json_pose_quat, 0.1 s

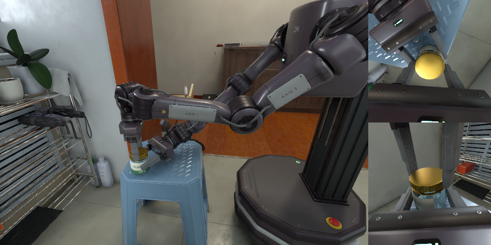R 640 247 500, 62 75 -21, 77 -64 0, 66. L 640 246 545, 1 0 -100, -26 96 0, 61. Camera 363 742 901, 19 -89 -42, -98 -20 -3
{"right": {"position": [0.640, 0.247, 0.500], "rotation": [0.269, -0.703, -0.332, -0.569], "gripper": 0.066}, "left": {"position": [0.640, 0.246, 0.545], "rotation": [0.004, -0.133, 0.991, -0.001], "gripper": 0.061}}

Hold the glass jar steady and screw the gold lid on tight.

{"right": {"position": [0.641, 0.247, 0.500], "rotation": [0.269, -0.703, -0.331, -0.569], "gripper": 0.056}, "left": {"position": [0.639, 0.246, 0.545], "rotation": [0.004, -0.132, 0.991, 0.000], "gripper": 0.072}}
